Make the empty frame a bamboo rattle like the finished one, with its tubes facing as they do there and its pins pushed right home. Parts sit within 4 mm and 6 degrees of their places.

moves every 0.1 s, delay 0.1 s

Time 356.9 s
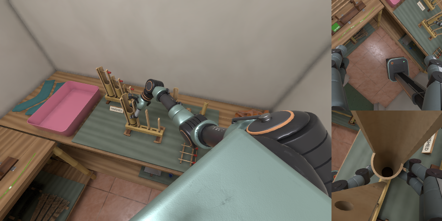C551 R450672381439579492485498599035t500473645i512526647m488524647e527616318 L370540236491590543587486547126t500575645i512426647m488426647e400522144 E462552

R501499501499500500500
R501499502499500499500
R502500501499499499500
R501502500
R501504499
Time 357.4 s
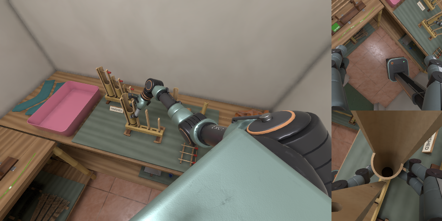C551 R451672382440579490484500599035t500473645i512526647m488524647e526614319 L370540236491590542587486547126t500575645i512426647m488426647e400522144 E462552

R501503499
R502502499
hold
hold
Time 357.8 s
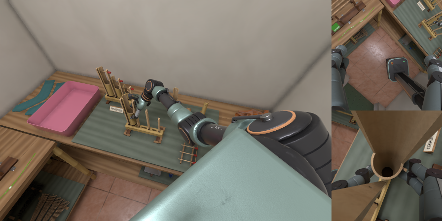C551 R451674382440579490484500599035t500473645i512526647m488524647e526614319 L370540236491590542587486547126t500575645i512426647m488426647e400522144 E462552

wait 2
R501501500500500499500
R500502501500500498500
R499504501
R500505500499499499500
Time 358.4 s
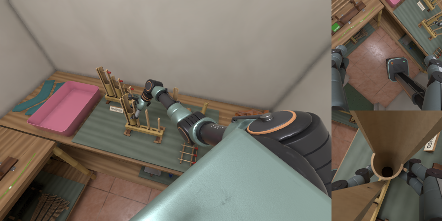C551 R450675382441580490484500599035t500474645i512526647m488524647e524613320 L370540236491590543587486547126t500575645i512426647m488426647e400522144 E462552

R501505500
R502504500500500500500
R502503499
R502501499
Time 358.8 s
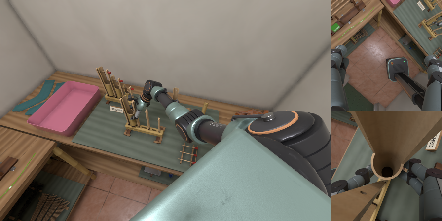C551 R450677382442581489483501599035t500474645i512526647m488524647e524612321 L370540236491590542587486547126t500575645i512426647m488426647e400522144 E462552

hold
hold
Rt500503499i500496499m500498499
Rt500501500i500499500m500499500
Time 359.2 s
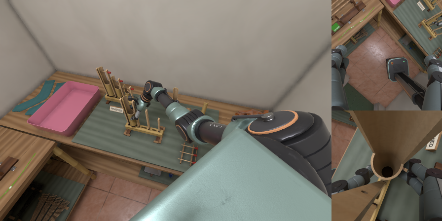C551 R450677382442581490484501599035t500473645i512526647m488524647e523612321 L370540236491590543587486547126t500575645i512426647m488426647e400522144 E462552

Rt500499500i500501500m500501500
Rt500498500i500503500m500503500
Rt500497500i500504500m500504500
Rt500496500i500505500m500505500
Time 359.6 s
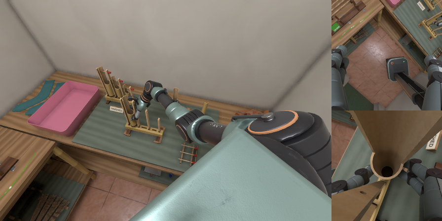C551 R450677382442581489484501599038t500471645i512527647m488526647e523612321 L370540236491590542587486547126t500575645i512426647m488426647e400522144 E462552

Rt500492500i500508500m500510500
Rm500508500
hold
hold
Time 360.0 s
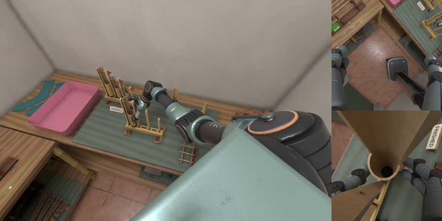C551 R450677382442581489484501599053t500464645i512535647m488534647e523612321 L370540236491590542587486547126t500575645i512426647m488426647e400522144 E462552

R501498500
R503493499
R505487499
R508481499
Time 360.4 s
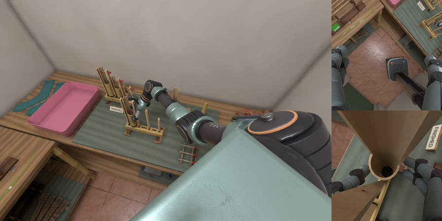C551 R451675382442581490484501599055t500463645i512536647m488535647e525613320 L370540236491590542587486547126t500575645i512426647m488426647e400522144 E462552

R511474498
R516465498
R521459499
R523457501500501500500
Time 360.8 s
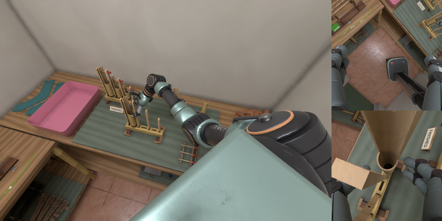C551 R457662382442581490484501599055t500463645i512536647m488535647e532616319 L370540236491590543587486547126t500575645i512426647m488426647e400522144 E462552

R524460503500505500500
R524474507500513499500
R523491511500522498500
R524505515500530499500
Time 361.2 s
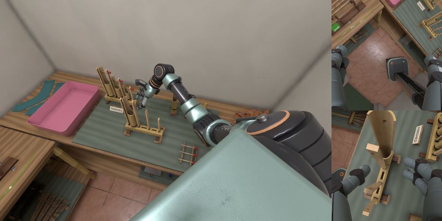C551 R466651385443582501502500600055t500463645i512536647m488535647e542618319 L370540236491590542587486547126t500575645i512426647m488426647e400522144 E462552

R525512518501535499500
R529517518501537500500
R531518516501538501500
R536520514501539502500
